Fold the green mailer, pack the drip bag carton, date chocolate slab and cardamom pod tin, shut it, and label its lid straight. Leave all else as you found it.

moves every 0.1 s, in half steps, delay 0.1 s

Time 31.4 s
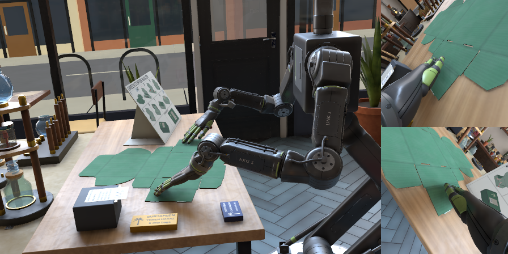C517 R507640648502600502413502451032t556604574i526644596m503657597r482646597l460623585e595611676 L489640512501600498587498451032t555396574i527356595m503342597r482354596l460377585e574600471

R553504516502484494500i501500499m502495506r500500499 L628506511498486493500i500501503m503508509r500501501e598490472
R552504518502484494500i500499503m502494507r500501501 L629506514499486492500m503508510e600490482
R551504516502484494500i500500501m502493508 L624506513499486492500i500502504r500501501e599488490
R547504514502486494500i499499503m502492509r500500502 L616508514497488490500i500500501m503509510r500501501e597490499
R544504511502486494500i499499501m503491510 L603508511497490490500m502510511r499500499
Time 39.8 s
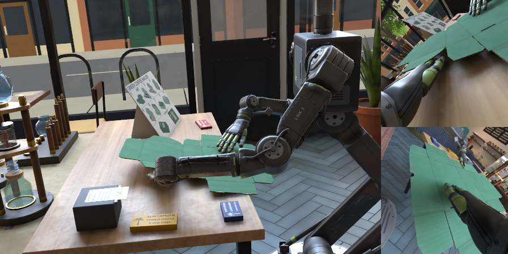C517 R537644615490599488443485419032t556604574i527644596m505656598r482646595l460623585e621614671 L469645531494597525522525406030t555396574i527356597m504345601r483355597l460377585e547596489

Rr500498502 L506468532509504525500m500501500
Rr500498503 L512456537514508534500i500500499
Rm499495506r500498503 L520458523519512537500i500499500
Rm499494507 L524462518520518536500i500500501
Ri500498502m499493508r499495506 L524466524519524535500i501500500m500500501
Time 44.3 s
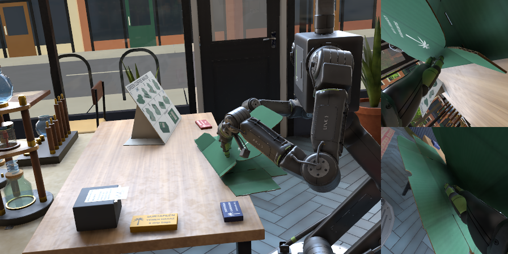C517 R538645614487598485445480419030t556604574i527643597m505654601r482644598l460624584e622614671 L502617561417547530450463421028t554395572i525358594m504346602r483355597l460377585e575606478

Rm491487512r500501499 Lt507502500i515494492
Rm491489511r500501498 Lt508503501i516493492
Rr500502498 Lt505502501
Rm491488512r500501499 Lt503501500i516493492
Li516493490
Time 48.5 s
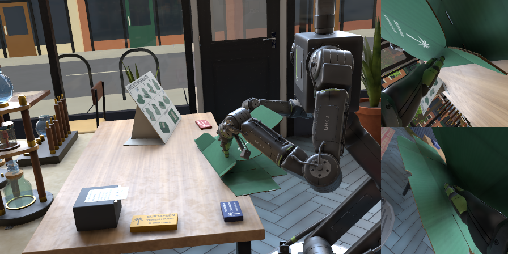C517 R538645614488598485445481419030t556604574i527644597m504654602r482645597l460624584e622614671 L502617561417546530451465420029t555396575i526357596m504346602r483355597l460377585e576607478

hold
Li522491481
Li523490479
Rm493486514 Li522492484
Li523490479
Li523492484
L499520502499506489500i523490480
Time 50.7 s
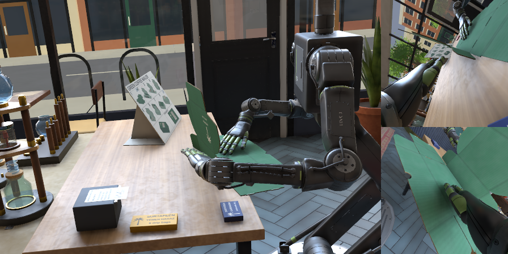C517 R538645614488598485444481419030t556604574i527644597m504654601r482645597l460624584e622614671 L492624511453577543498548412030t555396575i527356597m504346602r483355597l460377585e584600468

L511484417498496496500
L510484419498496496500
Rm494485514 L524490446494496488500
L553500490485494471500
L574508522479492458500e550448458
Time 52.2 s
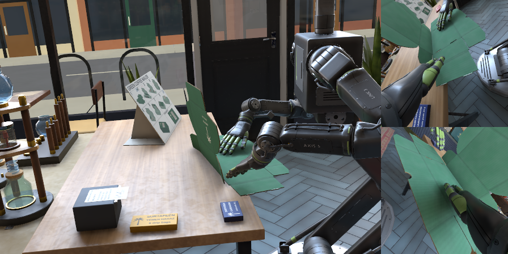C517 R538645614488598485444481419030t556604574i527644597m504654602r482645597l460624584e622614671 L539631507502600496545495411030t555396575i527356597m504346602r483355597l460377585e610574451

hold
hold
Rm495484515
hold
L495500504
Rm495484514
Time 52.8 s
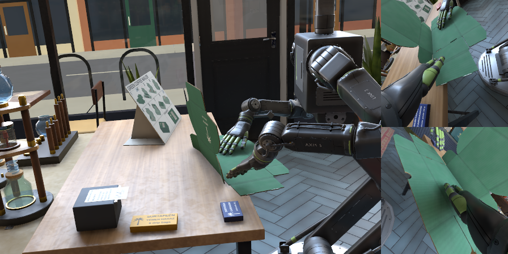C517 R538645614488598485444481419030t556604574i527644597m504654602r482645597l460624584e622614671 L539631507502600495545495411030t555396575i527356597m504346602r483355597l460377585e610575452

hold
hold
L502512504500498500500
L506524505500496500500
L509528505500496500500
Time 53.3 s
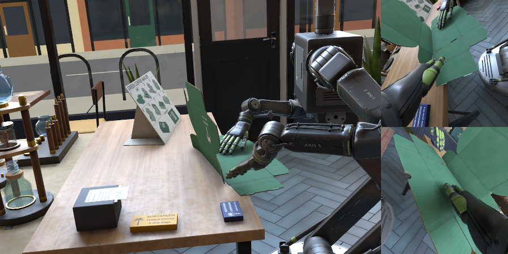C517 R537645614488598485444481419030t556604574i527643597m504653602r482645597l460624584e622614671 L539633507502600495546495411030t555396575i527356597m504346602r483355597l460377585e611576452

Rm496484514 L509528505500496500500
L508528503501496498500
L506526505
Rm496484515 L505518504498498499500
L499510502497500498500i500501500m501504504
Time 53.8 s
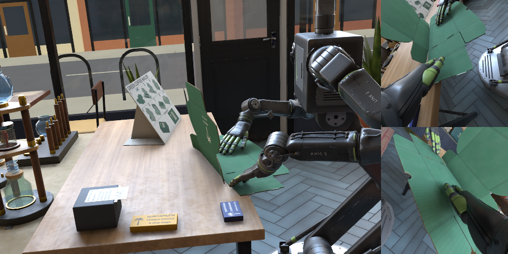C517 R537645614488598485444481419030t556604574i527643597m504653602r482645597l460624584e622614671 L541640508501600497549497413032t555396575i526356597m503343598r482355597l460377585e615578454

R498514503507508491500 L478508498495506496500
R496514499507514491500 L456508494494512495500m501505506
R492514497507516491500 L445508490494514495500m500504505r500501502
R494514495507516491500 L443506489494514495500i500501501m500504505
R496516495507516491500 L445504490495514496500m500506507
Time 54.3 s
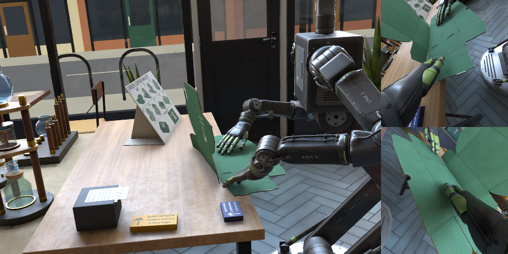C517 R536645613487598486438481424030t556604574i527643597m504653602r482645597l460624584e624616667 L532640507500600498542498409032t555396575i527356596m505343597r483354596l460377585e602578452

R496516495507514491500 L446504491495514496500i500501502r499501501
R496514495507514491500m497485514 L443504492495512496500m498506507r499502502
R494514495507514491500 L445506493492512497500
L465506496m496507508r500501500
R500514503506504489500m498485514 L487506497m495507509r500500499
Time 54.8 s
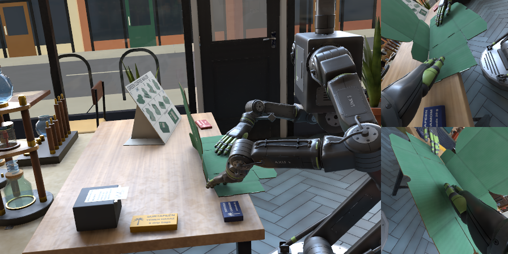C517 R535645610485598488429480432030t556604574i527643597m503653602r482645597l460624584e625618662 L518640506500600498530498405032t555396575i527356596m509343597r482356598l460377585e589582454

hold
Rm499485513 Li498502502m494508510
Lm493510512
Rm500485514 Lm492511513
R502514504 L497508498492498497500m492512513
R508514499507504491500 L488510496492502497500m491511512
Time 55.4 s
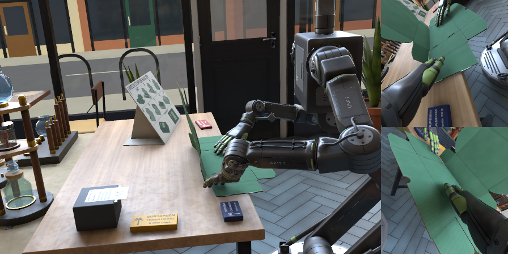C517 R535645610485598488428481433030t556604574i527643597m503653602r482645597l460624584e625618661 L518640506500600498530499404031t555396575i527357597m509344598r482355597l460377585e589582454

R516512495507508491500m500485514 L481512495491506495500m491511512
R519512495506510489500 L476512494491506495500m490512512
R519512495505510491500m503485514 L479512494491506495500m490513513
R515512497505506491500 L485510496
Rm504484515 Lm490515514
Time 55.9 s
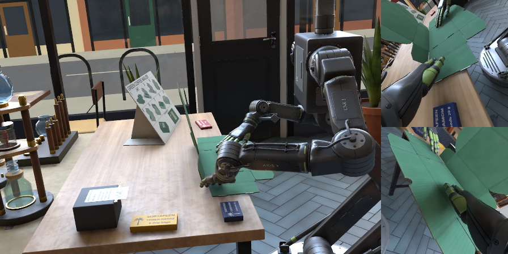C517 R538645608485598489423482439030t556604574i527643597m501654601r482645597l460624584e630619656 L514640505499600500522500402031t555396575i526357597m506344599r482355597l460377585e585585456

Li501500501m490516515
Rm505484514 Lm491516515
Lm491516515
L498512493i500503503m491517515
R503508502m505484515 L498508493i500504504m491517516
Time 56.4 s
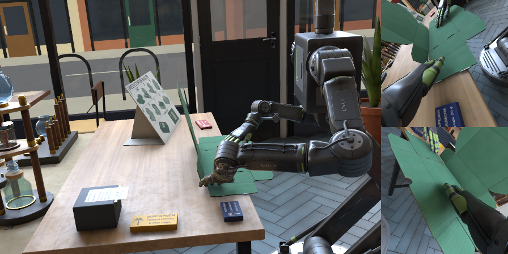C517 R538645608485598490423482439030t556604574i527643597m503653602r482645597l460624584e630619656 L513640506499600500522500402030t555396575i526357597m505345600r482355597l460377585e585585457

R505484504 L498490493i500503503m491517516
R504460505503496492500 L498466493i501499499m491517516
R497454523504484495500e462496536 L499432494i501497497
R494460544502470497500m501492506e450484568 L502406501m496509506
R493464555501464498500m498508494e449472582 L511410521501498498500i500499498m506491492
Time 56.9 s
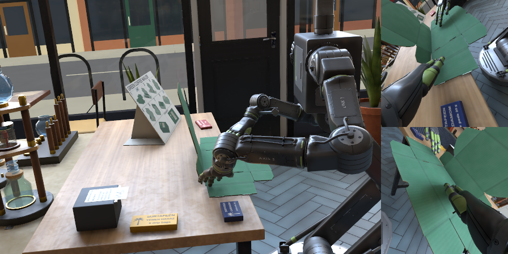C517 R539637611488599490427485433022t556604574i527643597m507638616r482645597l460624584e624617664 L513630504500600496523496403022t555396575i527357597m496362616r482355597l460377585e583578453

R489464557501462498500m497512490e446468580 L523430543506498499500m508486487
R474452550504460498500m497513489e422468568 L528442552507498501500m508487489
R457440545505460496500m498507493e396468556 L528444552509498502500i500501500m504493493
R449434544506460495500m499505494e387464544 L526444551509496502500i500501500m502497497
R449436544508458496500m500503496e390458531 L524448547509498502500i500501500
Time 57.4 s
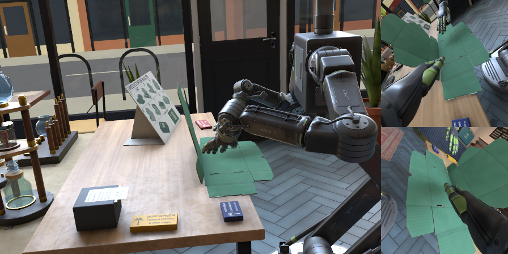C517 R532624625494599491456489411029t556604574i527643597m504651605r482645597l460624584e601608681 L519612516499600502525502403027t555396575i527360601m503348603r482355597l460377585e584573451

R451434543508458496500e394454522 L515468529i500496495
R457438540505462496500 L507488511503500500500
R472462524504476498500
R491486508
R502498501
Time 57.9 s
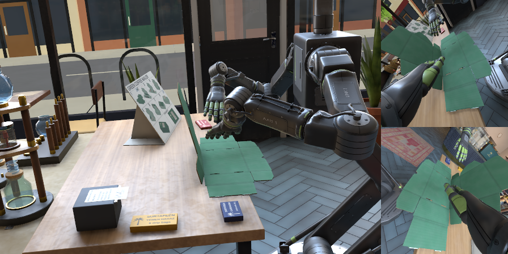C517 R521611634499600495485495401030t556604574i527643597m504653602r482645597l460624584e582600684 L522606522499600505526505404028t555396575i526360601m504347602r482355597l460377585e584572450

hold
hold
hold
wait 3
Lt503502501i500498498
Lt519519511i500506506m501506506r500508508l500502502
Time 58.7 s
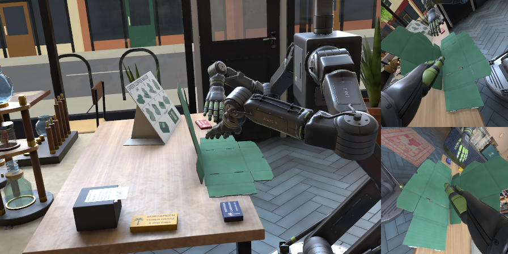C517 R521611634499600495485495401030t556604574i527643597m504653602r482645597l460624584e582600685 L522606521499600505526505404028t556396575i526359601m504347602r482355597l460377585e584572450

Lt522548530i499520517m501520516r502550524l502518514
Lt501576544i498527520m502537521r506592504l511561515
Lt458592541i498526517m501538517r507593466l518580485
Lt441573523i498518509r505556447l514562463
Lt457543506m500513502l511526460
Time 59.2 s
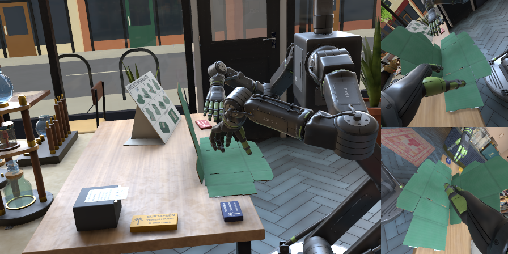C517 R521611634499600495485495401030t556604574i527643597m504653602r482645597l460624584e582600684 L522606521499600505526505404088t540492626i524390623m506389625r489459581l474459580e584572450

Lt481521497r501501486l505502481
Lt491508498l502500494
Rt503498501i500498502 Lr500500499l501500498
Rt518481511i499490510m500494506r501491508l500498502
Rt521453530i498477520m501479516r502454523l502480516 Lt498500500
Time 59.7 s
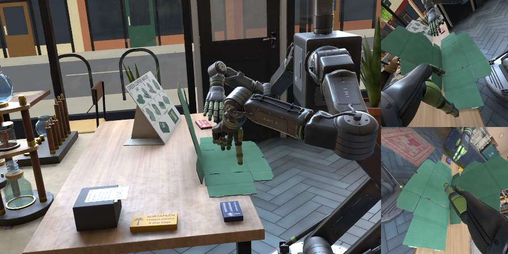C517 R521611634499600495485495401032t560600577i527641600m504652603r482643599l460624584e582600684 L522606521499600505526505404096t516512623i523397625m506394625r490460567l479461560e584572450

Rt501424544i497469523m502467521r506410507l511437516
Rt458408541i498477516m502461517r507409468l518419486
Rt441426523i499483509m501472508r505440451l515438462
Rt456456506i500491504l511475460
Rt481480497i500495502r501497487l505498481
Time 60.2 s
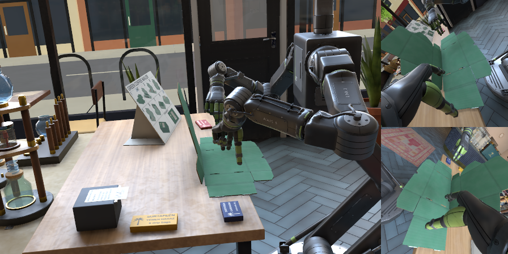C517 R521611634499600495485495401096t524495625i524608624m506607625r490540573l478539566e582600684 L522606521499600505526505404096t515512623i523397625m506394625r490460566l479461560e584572450

Rt492492498r500499494
Rt494497499r500501495l501500498 B496498503
B486493513
L506496502 B472486525
B460480535
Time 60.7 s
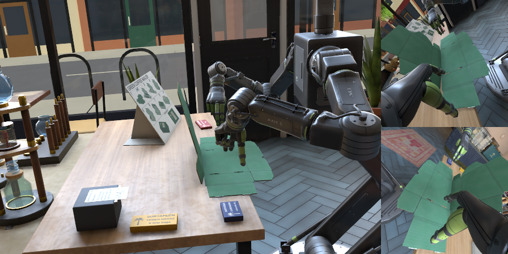C517 R524611633500600495489495401096t515488623i524605625m506606625r490540566l479539560e585600686 L529607520499600505529505405096t515512623i523397625m506394625r490460566l479461560e595572452

B453477540
B454478540
B462482534
B475487523
B489494510
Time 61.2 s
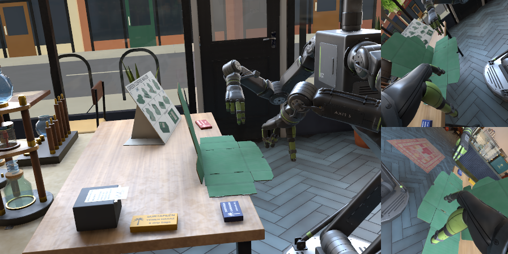C517 R542610630499600495502495400096t515488623i524605625m506606625r490540566l479539560e593600689 L562605519497600505541506409096t515512623i523397625m506394625r490460566l479461560e633572459

hold
hold
hold
hold
hold
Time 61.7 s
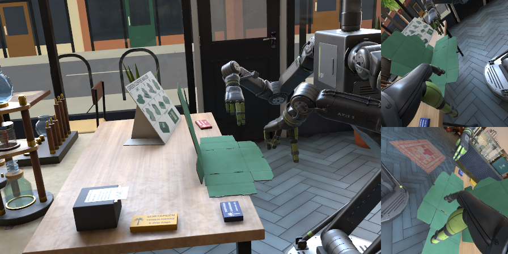C517 R541611630500600495502495400096t515488623i524605625m506606625r490540566l479539560e593600690 L560606518498600505542505409096t515512623i523397625m506394625r490460566l479461560e634572459

hold
hold
hold
hold
R507504491500518500500t500505501i500494501m500493500 L481504518500502500500t500495501i501504500m500507500e467530513
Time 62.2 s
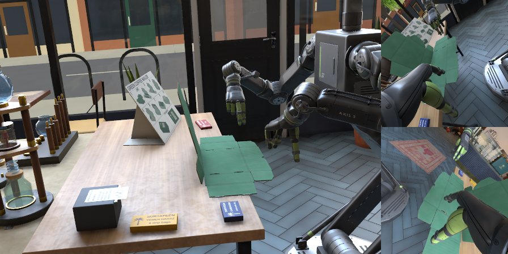C517 R541611630500600495502495400096t515488623i524605625m506606625r490540566l479539560e593600690 L561606519498600505542505409096t515512623i523397625m506394625r490460566l479461560e634572459

R512510481502536501500t500512501i500487501m500487500 L462508536497506500500t500488501i501511500m500513500e435558528
R513514477502542501500m500487500 L450508545497508500500t500490501m500513500
R514518473502550501500t499511500m500489500 L441512553497508500500t500489500m500510500
R519522466502560501500t499505500i500500499 L430516565496508499500t500495500i500500499
R521524463503566502500t500502500m500499500e542540469 L423516570496510499500t500497500m500501500
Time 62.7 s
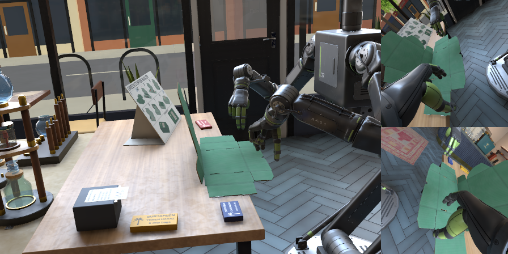C517 R545616623497600498460497408074t515503624i524592626m506590625r490540566l479539560e602606688 L546610531499600503536503407074t515498624i524408625m506409625r490460566l479461560e612587470

R522524462504568501500t500509500i500495500m500496500r500500499l500500499e536544454 L421514570497510500500t500491500i499506500m500505500r500500498l500500499
R522522462502570501500t500501500i500501500m500499500r501500500e533546442 L421516570496510502500t500497500i500501500m500501500r500500499
R519522462503570502500t500508500i500497500m500496500r500500499e529546429 L423518570496510502500t500490500i500505500m500505500r500500498l500500498
R519522462504570501500t500497500m500501500r500500501 L436524569496510505500t500503500i500499500m500499500r500500501l501500500
R521522460504570501500i500498500 L453532570498510509500
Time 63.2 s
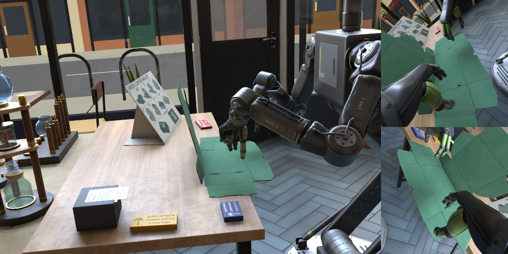C517 R550622612497600503413499451065t515509625i524590626m506587625r490540566l478539559e611618671 L525616550500600499526500404062t515490625i524412625m506413625r490460565l478461559e588592489

R522524462503570502500 L465538569500510513500
R521524460503568502500 L469540570501510516500
R519524449500548520500 L468540571501510516500
R519522433496520548500e557508491 L466540570499510514500
R520522425495504565500e564502519 L476538550500508510500
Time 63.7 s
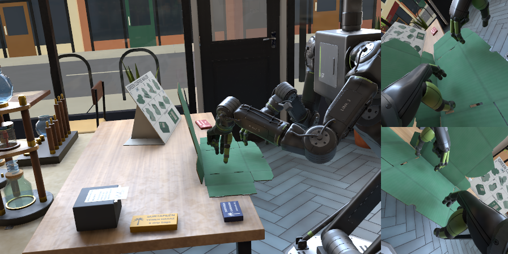C517 R554629599482598505402482497069t515505624i524589626m506589625r490540567l478539559e621624654 L515627569488599499517501401069t515495624i523411625m506411625r490460566l479461559e581596504

R520524422495498569500e553500516 L493534522
R520526419492496569500e538500504 L502530501
R521528418493496568500e519502489 L502526497
R515520441495496549500 L501516498
R506508476
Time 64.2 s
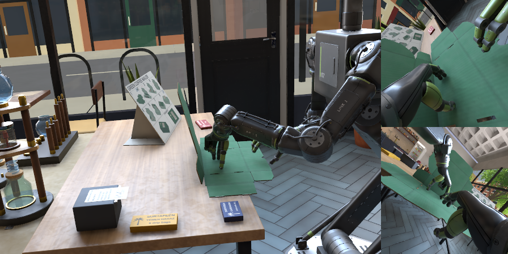C517 R558634578431572499428431498070t515505624i524589626m506589625r490540567l478539559e630624654 L514633572486599499515502401070t515496624i523411625m506411625r490460566l479461559e581598507

R497500498499498504500
hold
R498498503500500500500
R489498501 L501518496i501500500
R476498502 L501524496
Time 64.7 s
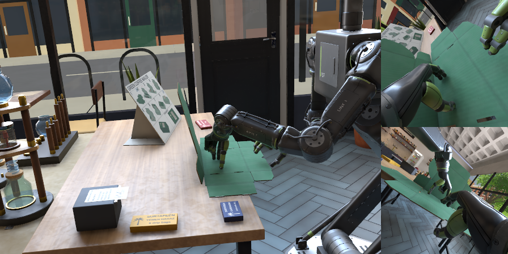C517 R557634578429571498430429498070t515505624i524589626m506589625r490540567l478539559e629624654 L514633572486599500515502401070t515496624i523411625m506411625r490460566l479461559e581598507

R469496501 L501526496
R467496500
R466496499
R467496500
R477484500 Lt499498500i500499500
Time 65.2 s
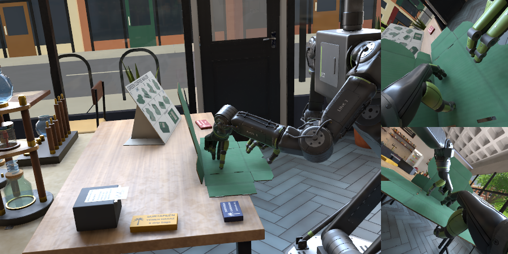C517 R549633578429571498429429498070t515505624i524589626m506589625r490540567l478539559e625624652 L514633572486599499515502401070t515497624i524411625m506411625r490460566l479461559e581598507

R487466500
R492450501500500497500
R490444500499500494500 Lt499498501
R481440505489500494500t500505500e483500489
R470440510474500495500e478500498 Li500499501
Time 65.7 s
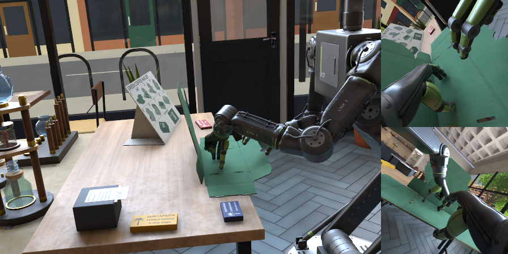C517 R546622578431573496427431500074t515500624i524589626m506589625r490540567l478539559e622624650 L514633572486599499515501401070t515496624i524411625m506411625r490460566l479461559e581598507

R460446512467500500500t500507501 Lt499498501
R452456513464502507500t500508501
R446468514465504513500t501509501
R445484513467506517500t501511501 Lt500496500i500501500m500502500r500500499
R445498513468508518500t501512501 Lt500490500i500504500m500505500r500500497l500500498
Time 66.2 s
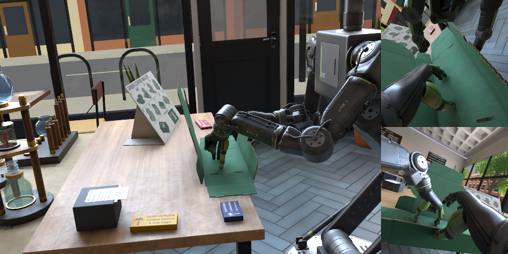C517 R536612580427564477432430521075t514499624i524589626m506589625r490540567l478539559e619624651 L514633572486599499515502401070t515496625i523411626m506411625r490460566l479461559e581598507

R447510512469508517500t502513501e486496505 Lt501482499i500508500m500508499l500500497
R453518509472508516500t502512500e486496502 Lt501481499i500509500m500507499r500500497l501500497
R458526508475508513500t502510500 Lt501485500i500508500m500502500r500500497l501499497
R465532509479508511500 Lt501491500i500506500m500498501r500500497
R474534508481508511500 Lt501495500i500503500m500495501r500500497l500500498
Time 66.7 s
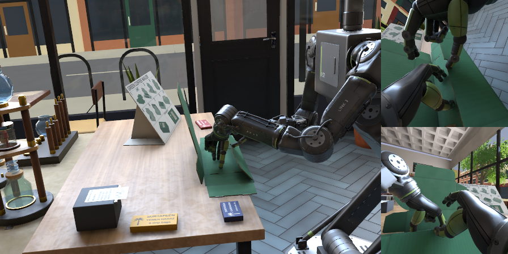C517 R523615582416544467445430546064t517510624i524589626m506589625r490540567l478539559e615623651 L514633572486599499515501401062t515492625i524412625m506418625r490460561l479460555e581598507

R484524505488506506500t499502500 Lt501497500i500502500r500499497l500500498
R489516501t498500500 Lt501499500i500501500m500496500r500499498l500499498
R490512500500502500500t497497500 Lr500498500l500499500
R490510500t496496500 Lt502500500i501500500l500500501
Rt496494500 Lm500499500r500500503l500501502
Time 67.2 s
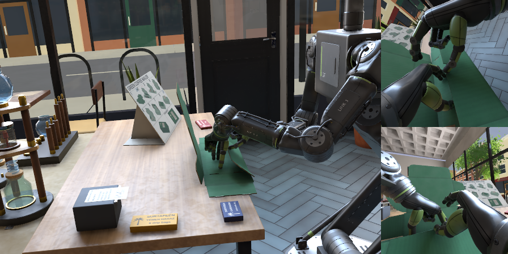C517 R522617583415539466448432551063t518511624i524589626m506589625r490540567l478539559e615623651 L513633572485599499515502401066t513493624i523412625m506413625r490459559l478460554e581598507

Rt495493500 Lt502500500l500501502
Rt495492500 Lm500499500r500501503l501500502
Rt494491500 Lt502501500i501499500l501500502
Rt494490500 Lr500500502
Rt493490500 Ll500500502
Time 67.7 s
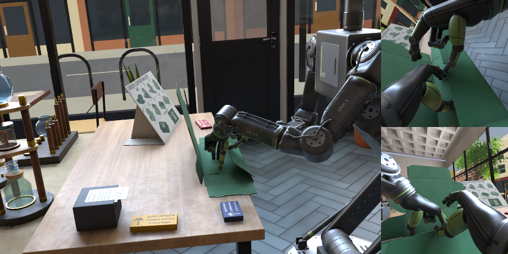C517 R522616583415539466448432551065t517510625i524589626m506589625r490540567l478539559e615623651 L513633572485599500515502401066t513494624i523413625m506412625r490459563l479460557e581598507

Rt493489499
Rt493488499 Lr500500501
Rt493487498
Rt493487498 Lt502501501
Rt492486498
Rt492486498
Rt492485498
hold
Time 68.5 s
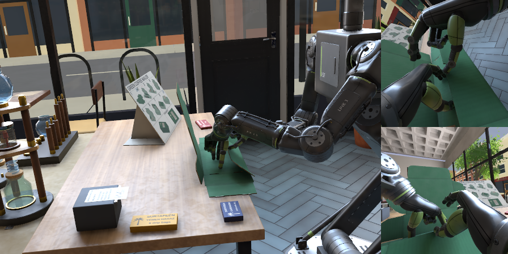C517 R521616583414539466448432552067t516507625i524589626m506589625r490540567l478539559e615623651 L513633572485599499515502401066t513494624i523413625m506412625r490459564l479460558e581598507

Rt492484497
hold
Rt492484497
Rt492485497
hold
Rt492487497
Rt492488497
Rt492489497
Rt492491498
Rt492493498
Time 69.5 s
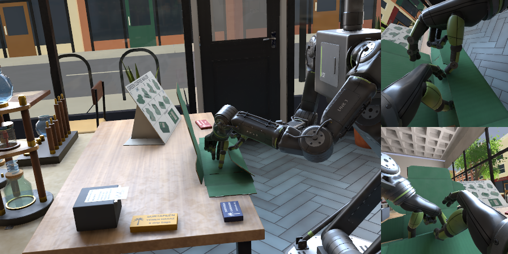C517 R521616583414539466448432552070t515504623i524589626m506589625r490540567l478539559e615623650 L513633572485599499515502401066t514494624i523413625m506412625r490459564l479460558e581598507

hold
Rt492492498
hold
Rt492491498
hold
Rt492490498
hold
hold
hold
hold
Rt491491498
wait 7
R507498498515496494500 L501524496501500498500
R519482495527492488500 L501522496501498498500
